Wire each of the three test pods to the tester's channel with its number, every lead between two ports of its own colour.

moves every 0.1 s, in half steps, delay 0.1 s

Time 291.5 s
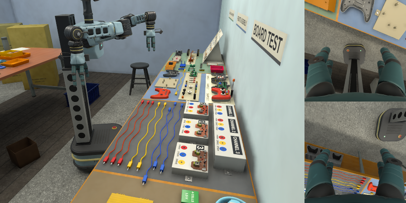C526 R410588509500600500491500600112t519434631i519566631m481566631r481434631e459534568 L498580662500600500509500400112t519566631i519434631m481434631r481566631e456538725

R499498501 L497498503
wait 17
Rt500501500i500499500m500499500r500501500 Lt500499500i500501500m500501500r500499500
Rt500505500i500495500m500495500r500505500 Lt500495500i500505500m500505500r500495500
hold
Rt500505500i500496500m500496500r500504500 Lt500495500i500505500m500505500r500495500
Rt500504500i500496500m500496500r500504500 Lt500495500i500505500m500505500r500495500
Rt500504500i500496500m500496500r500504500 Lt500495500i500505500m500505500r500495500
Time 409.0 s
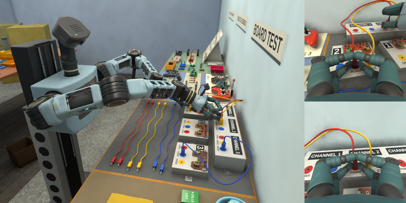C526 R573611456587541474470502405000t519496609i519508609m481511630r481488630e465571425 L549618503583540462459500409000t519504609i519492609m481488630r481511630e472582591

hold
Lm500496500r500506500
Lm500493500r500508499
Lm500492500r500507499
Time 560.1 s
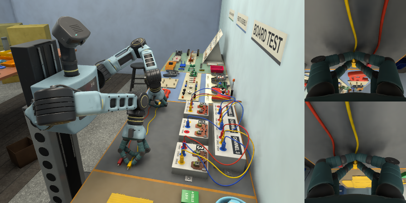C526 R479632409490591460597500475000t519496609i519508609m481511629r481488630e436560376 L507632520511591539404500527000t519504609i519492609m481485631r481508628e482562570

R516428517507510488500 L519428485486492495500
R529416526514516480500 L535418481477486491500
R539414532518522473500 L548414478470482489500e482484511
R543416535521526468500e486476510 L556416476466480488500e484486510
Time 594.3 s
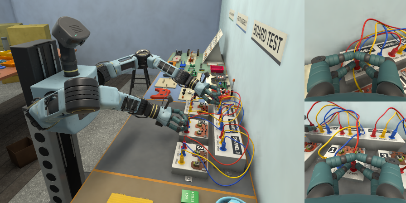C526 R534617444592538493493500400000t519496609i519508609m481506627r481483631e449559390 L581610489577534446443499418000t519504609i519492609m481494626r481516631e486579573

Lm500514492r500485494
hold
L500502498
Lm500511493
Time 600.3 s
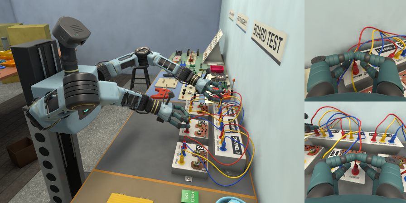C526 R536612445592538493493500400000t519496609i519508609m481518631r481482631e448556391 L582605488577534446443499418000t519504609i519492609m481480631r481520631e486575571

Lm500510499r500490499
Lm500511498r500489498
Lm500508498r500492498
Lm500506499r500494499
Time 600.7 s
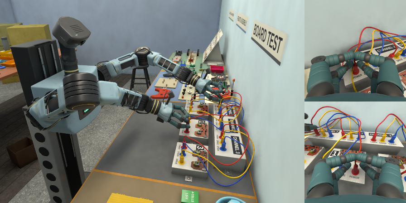C526 R536612445592538493493500400000t519496609i519508609m481518631r481482631e448556391 L582605488577534447443499418000t519504609i519492609m481490630r481510630e486575571

Lm500509497r500490497
Lm500511497r500488496
Lm500512496r500487495
Lm500513494r500485493
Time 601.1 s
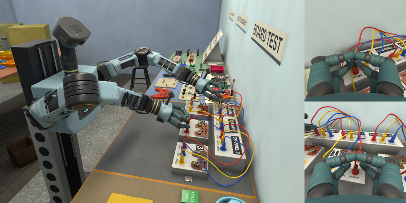C526 R536612445592538493493500400000t519496609i519508609m481518631r481482631e448556391 L582605488577534446443499418000t519504609i519492609m481491631r481509631e486575571

Lm500515493
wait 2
Rm500490499r500510499
hold
Rm500490499r500510499
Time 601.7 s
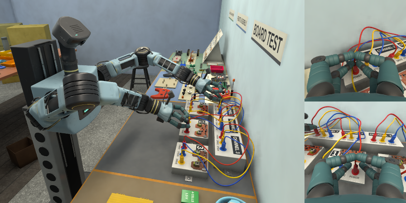C526 R536612445592538493493500400000t519496609i519508609m481515631r481486631e448556391 L582605488577534447443499418000t519504609i519492609m481492631r481509631e486575571

Rm500492498r500508498
Rm500493498r500505499
Rm500489496r500509497
Rm500487495r500512496
Rm500487495r500513495
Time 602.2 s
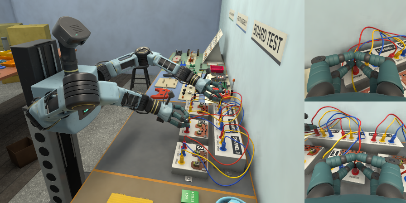C526 R536612445592538493493500400000t519496609i519508609m481509631r481491631e448556391 L582605488577534447443499418000t519504609i519492609m481492631r481509631e486575571

Rm500486493r500514493
Rm500485493r500515493
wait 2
R496504501 L498504499
R494508501 L496508501
R496514501 L498514500
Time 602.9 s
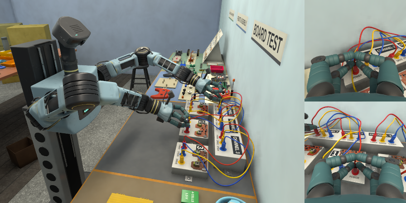C526 R535612445592538493493500400000t519496609i519508609m481509631r481492631e448557391 L582605488577534446443499418000t519504609i519492609m481492631r481509631e486575571

R500520500 L500522500
R504526499 L503526497
R506524499 L503528497
R506524499m500493497r500507497 L505526497m500507496r500493496
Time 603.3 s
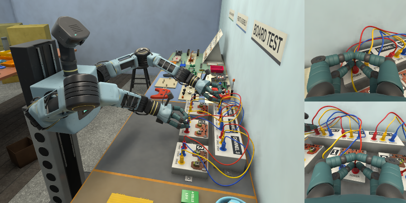C526 R535614446592538493493500400000t519496609i519508609m481509631r481492631e449558392 L582606488577533446443499418000t519504609i519492609m481492631r481509631e486576571

R508524498m500489494r500509495 L508526498m500509495r500491495
Rm500486493r500511494 Lm500511494r500489494
R510522498r500513493 L509524496m500515493r500486493
R508520498m500486493r500514493 L509522496m500514493
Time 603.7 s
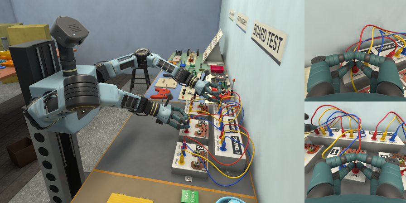C526 R535614446593537493493500400000t519496609i519508609m481509630r481492630e450559392 L581607488578533446443499418000t519504609i519492609m481491630r481508630e487578571

R506516499 L507518496m500514494
R504510499 L506510499
R500504498 L502504500
R500502498
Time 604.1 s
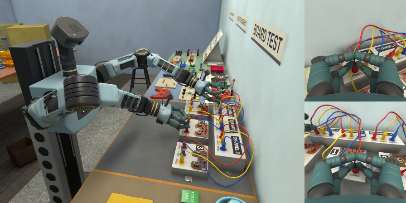C526 R535614446592538493493500400000t519496609i519508609m481509630r481492630e449558391 L581606488578534446443499418000t519504609i519492609m481491630r481508630e486577571

L502504500
hold
Rm500492499r500506499
Rm500491498r500509498
Rr500510498
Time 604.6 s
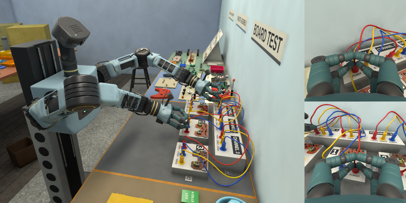C526 R535614445592538493493500400000t519496609i519508609m481509631r481491631e449558391 L581606488577534446443499418000t519504609i519492609m481491630r481508630e486577572

Rm500489496r500512496 Lm500496500r500505500
Rm500487495r500514494 Lm500493499r500506499
Rm500485493r500515493 Lr500506499
Lm500494498r500506498
Lm500495500r500506498
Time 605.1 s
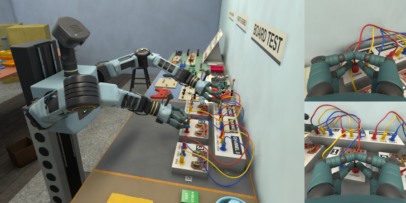C526 R535614446592538493493500400000t519496609i519508609m481509631r481492631e449558391 L582607488577534447443499418000t519504609i519492609m481486629r481514629e486577572

L498498500m500498501r500505501
Lm500500502r500501502
Lr500499502
Lr500498502
Lm500500501
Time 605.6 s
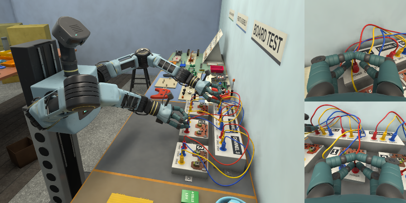C526 R535614446592538493493500400000t519496609i519508609m481509631r481492631e449558391 L582607488577534447443499418000t519504609i519492609m481483630r481517630e486577572

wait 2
Rm500508500r500493499
Rm500507499
hold
Rm500507499r500493499
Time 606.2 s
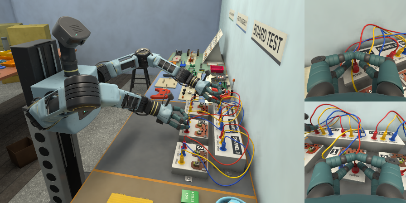C526 R535615445592539493493500400000t519496609i519508609m481514630r481486630e449558391 L582607488577534447443499418000t519504609i519492609m481483631r481517631e486577572

Rm500504500r500494500
Rm500501501r500497501
Rr500500501
hold
hold
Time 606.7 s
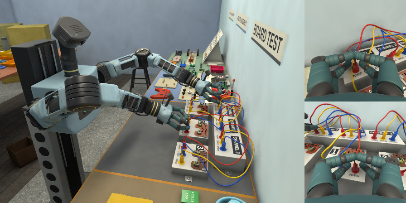C526 R535615445592538493493500400000t519496609i519508609m481517631r481482631e449558391 L582607488577534447443499418000t519504609i519492609m481483631r481517631e486577572

R488494501 L489494505
R478486501 L480486511
R465474498 L468478520
R459464491500498500500e467474483 L461470528
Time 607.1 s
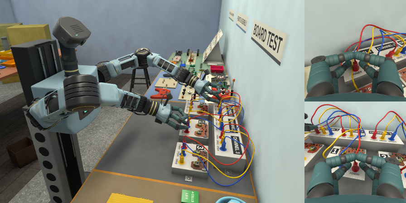C526 R532613446592538494493500400000t519496609i519508609m481517631r481483631e447557390 L579605490577534447443499418000t519504609i519492609m481483631r481517631e484576575

R458454481501496504500 L457464535503500503500
R461444468499494506500 L457460541503502505500e461464536
R465432449498490509500 L453454551506502507500e453464542
R465424432498488511500 L447450560508504508500e447482552
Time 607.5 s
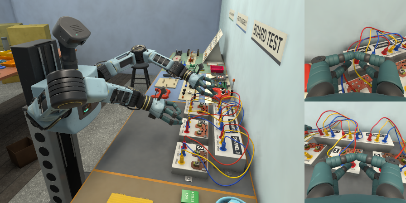C526 R526604441591541496496499400000t519496609i519508609m481517631r481483631e437552384 L572599497576537447443499418000t519504609i519492609m481483631r481517631e478572582

R461426417499486513500e393518415 L435452573511506512500
R457434408501484514500e391550407 L428458583512506514500
R453454398499484515500e396574410 L423470589512508514500
R452468394499484513500e399586422 L420480593512508514500
